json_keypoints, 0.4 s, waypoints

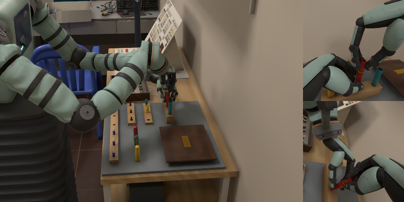R 550 -12 111, 8 3 -100, 69 72 8, 0, tips 12 33 104, 20 49 105, 5 43 104. L 552 -5 67, 0 -82 -58, -100 1 0, 8, tips 13 -29 104, 20 -49 106, 5 -49 106. Base. Camera 391 -1082 661, 8 87 -48, 100 -9 0
{"right": {"points": [540.7, -16.4, 230.4, 543.3, -19.6, 110.0, 557.1, -5.2, 111.6], "thumb": [11.6, 33.5, 104.1], "index": [19.6, 48.7, 104.8], "middle": [5.0, 42.7, 103.8]}, "left": {"points": [552.1, 92.9, 135.6, 537.7, -5.2, 66.5, 565.5, -5.4, 66.6], "thumb": [12.8, -28.6, 104.3], "index": [20.4, -48.7, 105.6], "middle": [5.2, -49.1, 105.7]}, "base": [0.0, 0.0, 0.000]}

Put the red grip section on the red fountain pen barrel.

{"right": {"points": [538.9, -5.4, 228.4, 538.6, -9.0, 108.0, 558.6, -9.8, 109.6], "thumb": [12.8, 37.3, 102.9], "index": [19.6, 46.7, 103.8], "middle": [5.0, 43.2, 104.9]}, "left": {"points": [552.3, 93.3, 135.6, 541.7, -4.9, 66.7, 561.7, -5.0, 66.7], "thumb": [13.7, -35.3, 102.1], "index": [19.4, -44.2, 104.2], "middle": [5.0, -43.0, 103.2]}}
